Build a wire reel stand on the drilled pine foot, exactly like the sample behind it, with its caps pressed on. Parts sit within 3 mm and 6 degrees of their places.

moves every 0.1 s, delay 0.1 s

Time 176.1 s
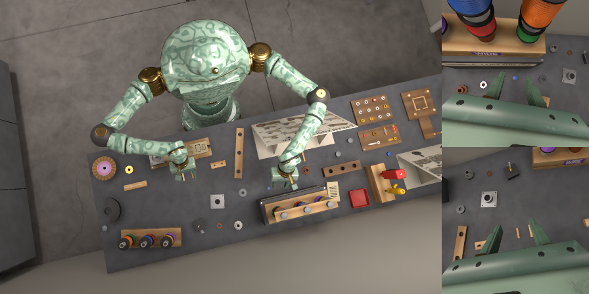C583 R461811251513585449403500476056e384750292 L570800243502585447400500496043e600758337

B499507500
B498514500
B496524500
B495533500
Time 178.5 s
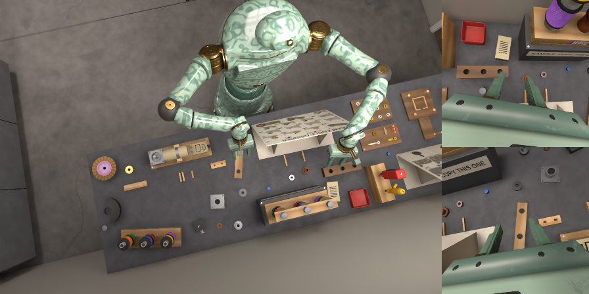C583 R524811277513585449403500476056e447750319 L632800269502585447400500496043e663758363

hold
R500519502500507500500 L512501496
R500538503500515500500 L526503492
R502546504500518500500 L538506488500499500500
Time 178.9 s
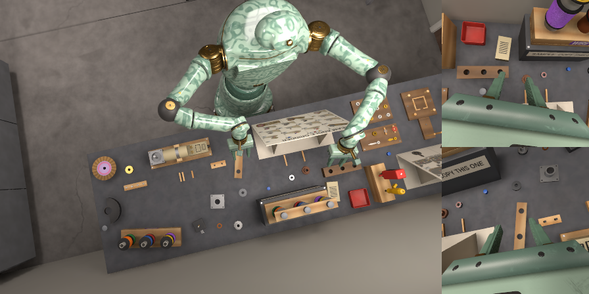C583 R524814277511585448402500480056e448751318 L634800269502585447400500496043e663759363

R502541504500516500500 L545507488
R500526504500510500500 L547508497499498500500
R499509502500504500500 L546510508
R499501501 L543512520499498500500e519507525
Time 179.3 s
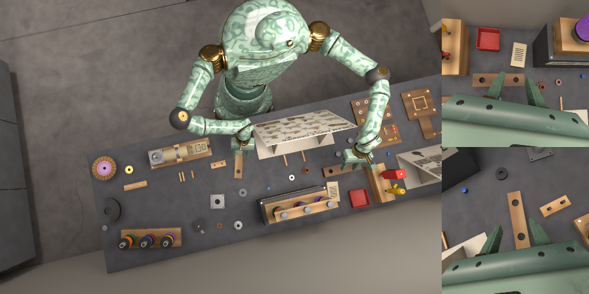C583 R524831279499585447400500502056e458756312 L653804265503585448400500495043e665763365

R500500501 L539516528500498500500
L536520530500498500500
L532525530500498500500
L522528534500498500500
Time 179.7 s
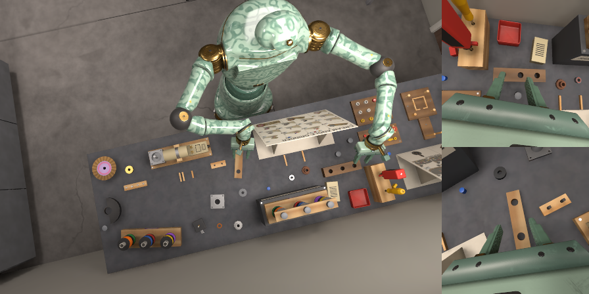C583 R524831279498585447400500503056e458757311 L670811276504585447400500492043e674767377

L510529538
L500527542500499500500
L495524543
L494519538501499501500
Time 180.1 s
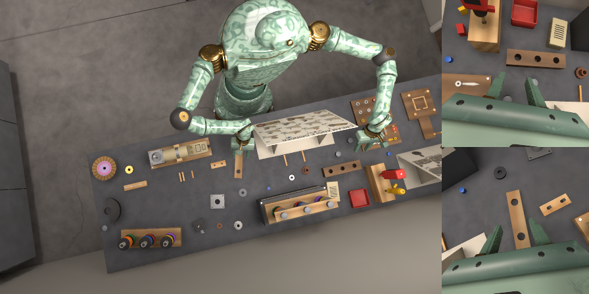C583 R524831279498585447400500503056e458757311 L676823293506584447401500490043e680772393

L494515529501499501500
L496509517
L498503507
hold
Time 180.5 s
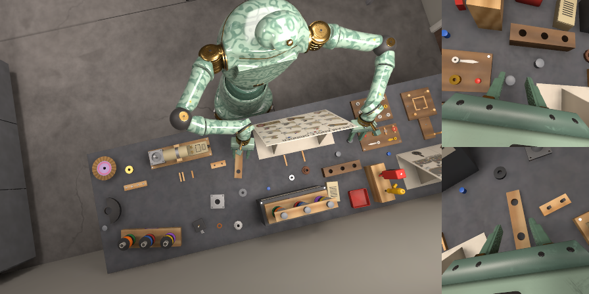C583 R524831279498585447400500503056e458757311 L673830305506585447401500489043e682774404

L500500501
hold
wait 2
R499513508499501500500 L503513497
R498527514 L505527495
